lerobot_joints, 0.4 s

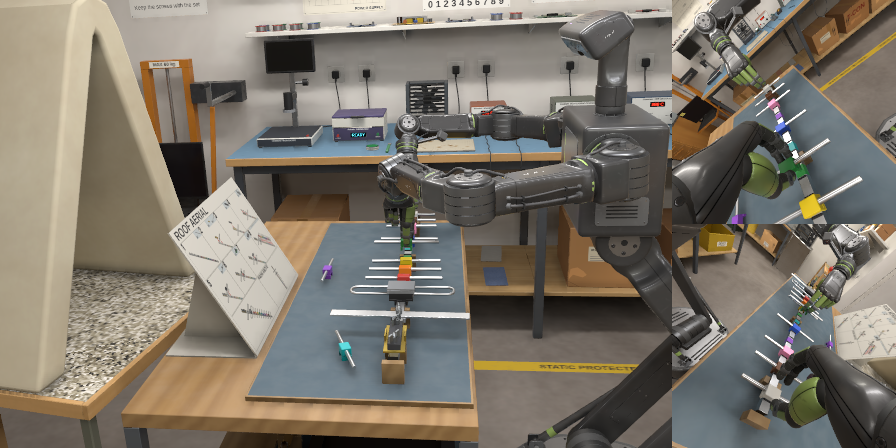R joints 77 63 -74 79 120 -83 -75, 471 -329 104, -2 1 -100, 1 100 1, 28, tips 15 25 124, 23 68 125, 6 68 125, -10 40 66, -21 39 60. L joints 87 26 -90 89 106 -57 -32, 473 -14 106, 0 1 -100, -2 100 1, 14, tips 15 -33 124, 23 -62 125, 6 -62 125, -10 -43 56, -22 -42 50. Torso joints 404. Base. Camera 378 1609 683, 15 -94 -31, -99 -14 -5
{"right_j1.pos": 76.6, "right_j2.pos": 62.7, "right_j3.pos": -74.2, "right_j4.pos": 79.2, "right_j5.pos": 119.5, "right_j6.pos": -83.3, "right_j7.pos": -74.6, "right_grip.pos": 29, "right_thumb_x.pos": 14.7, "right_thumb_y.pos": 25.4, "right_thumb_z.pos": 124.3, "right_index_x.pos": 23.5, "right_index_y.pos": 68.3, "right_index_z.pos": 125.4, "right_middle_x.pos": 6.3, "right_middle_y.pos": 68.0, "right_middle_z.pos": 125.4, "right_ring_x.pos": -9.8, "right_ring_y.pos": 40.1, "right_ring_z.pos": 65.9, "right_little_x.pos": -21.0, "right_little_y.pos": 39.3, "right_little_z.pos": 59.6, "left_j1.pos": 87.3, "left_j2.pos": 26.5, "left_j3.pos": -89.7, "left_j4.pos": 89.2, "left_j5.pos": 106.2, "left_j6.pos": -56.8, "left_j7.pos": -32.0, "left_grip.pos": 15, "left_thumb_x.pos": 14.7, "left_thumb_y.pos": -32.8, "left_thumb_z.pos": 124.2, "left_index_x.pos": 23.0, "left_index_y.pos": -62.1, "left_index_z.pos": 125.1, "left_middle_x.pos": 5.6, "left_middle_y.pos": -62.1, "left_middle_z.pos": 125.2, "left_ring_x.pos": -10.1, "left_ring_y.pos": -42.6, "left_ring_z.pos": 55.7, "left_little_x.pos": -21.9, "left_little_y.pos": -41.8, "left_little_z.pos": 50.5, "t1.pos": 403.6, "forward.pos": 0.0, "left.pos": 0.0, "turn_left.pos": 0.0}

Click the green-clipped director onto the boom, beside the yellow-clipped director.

{"right_j1.pos": 76.6, "right_j2.pos": 62.7, "right_j3.pos": -74.2, "right_j4.pos": 79.1, "right_j5.pos": 119.6, "right_j6.pos": -83.3, "right_j7.pos": -74.6, "right_grip.pos": 29, "right_thumb_x.pos": 14.8, "right_thumb_y.pos": 25.5, "right_thumb_z.pos": 124.3, "right_index_x.pos": 23.5, "right_index_y.pos": 68.1, "right_index_z.pos": 125.4, "right_middle_x.pos": 6.2, "right_middle_y.pos": 68.8, "right_middle_z.pos": 125.4, "right_ring_x.pos": -9.9, "right_ring_y.pos": 40.0, "right_ring_z.pos": 65.8, "right_little_x.pos": -20.8, "right_little_y.pos": 39.4, "right_little_z.pos": 59.7, "left_j1.pos": 85.8, "left_j2.pos": 26.4, "left_j3.pos": -89.6, "left_j4.pos": 88.9, "left_j5.pos": 106.0, "left_j6.pos": -56.0, "left_j7.pos": -33.8, "left_grip.pos": 0, "left_thumb_x.pos": 17.1, "left_thumb_y.pos": -57.6, "left_thumb_z.pos": 114.3, "left_index_x.pos": 21.4, "left_index_y.pos": -49.4, "left_index_z.pos": 120.5, "left_middle_x.pos": 5.6, "left_middle_y.pos": -50.5, "left_middle_z.pos": 119.7, "left_ring_x.pos": -10.6, "left_ring_y.pos": -42.1, "left_ring_z.pos": 56.2, "left_little_x.pos": -21.2, "left_little_y.pos": -41.0, "left_little_z.pos": 51.1, "t1.pos": 403.9, "forward.pos": 0.0, "left.pos": -0.1, "turn_left.pos": 0.0}
